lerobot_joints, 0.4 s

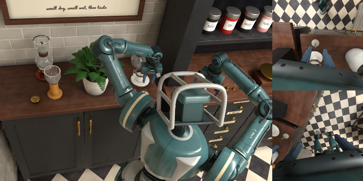R joints 117 7 -90 81 116 -97 76, 414 38 277, 0 0 -100, 0 -100 0, 110. L joints -15 127 11 121 -61 68 -108, 360 335 163, 0 1 -100, -62 78 1, 36. Torso joints 452. Base. Camera -652 -120 1315, 59 30 -75, 58 -80 14
{"right_j1.pos": 117.3, "right_j2.pos": 6.8, "right_j3.pos": -90.0, "right_j4.pos": 81.2, "right_j5.pos": 116.4, "right_j6.pos": -97.1, "right_j7.pos": 76.2, "right_grip.pos": 100, "left_j1.pos": -14.5, "left_j2.pos": 126.9, "left_j3.pos": 11.3, "left_j4.pos": 120.8, "left_j5.pos": -61.1, "left_j6.pos": 68.0, "left_j7.pos": -107.9, "left_grip.pos": 33, "t1.pos": 452.2, "forward.pos": 0.0, "left.pos": 0.0, "turn_left.pos": 0.0}

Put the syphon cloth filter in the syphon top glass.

{"right_j1.pos": 117.3, "right_j2.pos": 6.8, "right_j3.pos": -90.0, "right_j4.pos": 81.3, "right_j5.pos": 116.4, "right_j6.pos": -97.0, "right_j7.pos": 76.3, "right_grip.pos": 100, "left_j1.pos": -27.1, "left_j2.pos": 129.1, "left_j3.pos": 10.4, "left_j4.pos": 116.4, "left_j5.pos": -65.7, "left_j6.pos": 57.3, "left_j7.pos": -96.6, "left_grip.pos": 33, "t1.pos": 453.3, "forward.pos": -0.3, "left.pos": 0.0, "turn_left.pos": 0.0}
